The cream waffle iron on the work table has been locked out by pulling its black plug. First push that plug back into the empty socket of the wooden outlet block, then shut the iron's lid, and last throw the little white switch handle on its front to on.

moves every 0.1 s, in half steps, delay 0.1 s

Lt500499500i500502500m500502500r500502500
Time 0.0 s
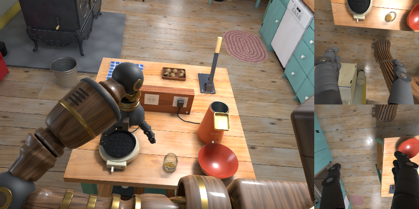C545 R685660384500600500400500504126t500425645i523574647m500574647r477574647e702566308 L492654367500600500600500496126t500575645i523427647m500427647r477427647e442620302

Lt500501498
Lt500488504i500502500m500502500r500502500
Lt500468509i500503500m500503500r500503500
Lt500468508i500504500m500504500r500504500
Lt500467505i500504500m500504500r500504500
Lt500471501i500505500m500505500r500505500
Lt500477499i500505500m500505500r500505500
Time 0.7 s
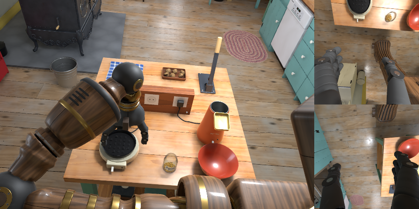C545 R685660384500600500400500504126t500425645i523574647m500574647r477574647e702566308 L492654367500600500600500496096t500546653i523432647m500432647r477432647e442620302

Lt500482498i500506500m500506500r500506500
Lt500487497i500505500m500505500r500505500
Lt500489497
Lt500490496
Lt500490495
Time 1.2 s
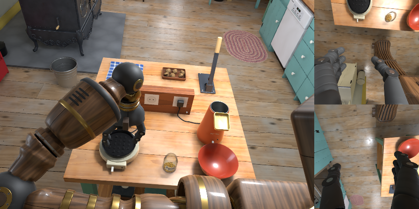C545 R685660384500600500400500504126t500425645i523574647m500574647r477574647e702566308 L492654367500600500600500496062t500520651i523440647m500440647r477440647e442620302

Lt500491494
hold
L504502502500500498500
L510506505500498494500
L519510509501496490500
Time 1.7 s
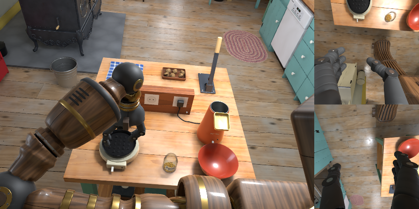C545 R685660384500600500400500504126t500425645i523574647m500574647r477574647e702566308 L493655367501600500600499496050t500508644i523440647m500440647r477440647e442619302

L525514512503496486500
L531518516501496482500
L535522520501492480500
L544522521500490476500
L552522522500488472500
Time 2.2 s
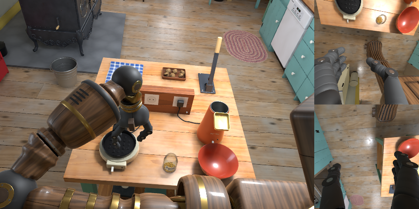C545 R685660384500600500400500504126t500425645i523574647m500574647r477574647e702566308 L500659371515599501599485501050t500508644i523440647m500440647r477440647e441622304

L554524524500486468500
L558524528500482464500e493546521
L560522534497480462500e501520508
L558518534495476460500e499518508
L560516534495472458500e497530510
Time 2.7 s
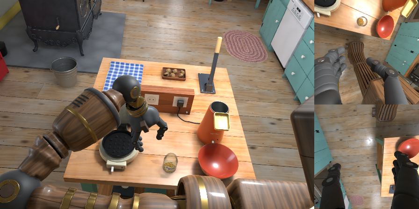C545 R685660384500600500400500503126t500425645i523574647m500574647r477574647e702565308 L516666378544589504588456516050t500508644i523440647m500440647r477440647e441628307

L559514536493470458500e496534506
L553510540491468457500e496532504
L547512545489464455500e500532504
L538514550487460455500e502534502
L528512552485458455500e502534498
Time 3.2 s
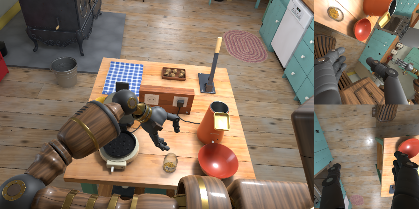C545 R685660384500600500400500504126t500425645i523574647m500574647r477574647e702566308 L532670389574565515555428543050t500508644i523440647m500440647r477440647e441636309

L518514553483456457500e504532494
L506516552483454457500e500530496
Re500500500 L496520552481454459500e501530492
L484528551479452461500
L473534550479452463500
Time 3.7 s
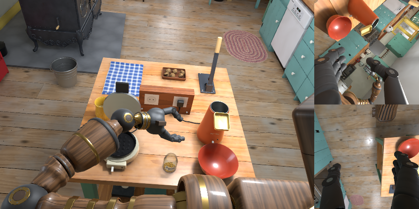C545 R685660384500600500400500503126t500425645i523574647m500574647r477574647e702565309 L536674404584536541500426567050t500508644i523440647m500440647r477440647e441646308

L463538545480452467500
L456544537480452469500
L452546531482454471500
L448550524482456473500
L445552518482458477500
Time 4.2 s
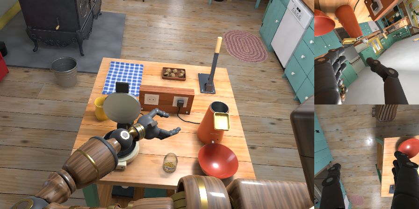C545 R685660384500600500400500504126t500425645i523574647m500574647r477574647e702566308 L525685416567522570447448567050t500508644i523440647m500440647r477440647e442654304

L445552510483460481500
L444550504485462483500
L448548500487466485500
L454544495487470487500
L457538493489472489500
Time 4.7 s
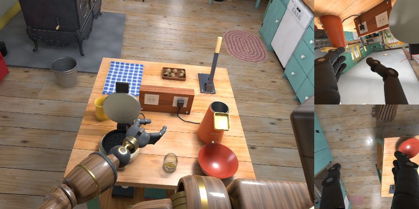C545 R685660384500600500400500504126t500425645i523574647m500574647r477574647e702566308 L509699420542524588417471548050t500508644i523440647m500440647r477440647e443659299

L463532493491478493500
L472526494492482495500
L479520493494486494500
L488512495496492496500
L494506496
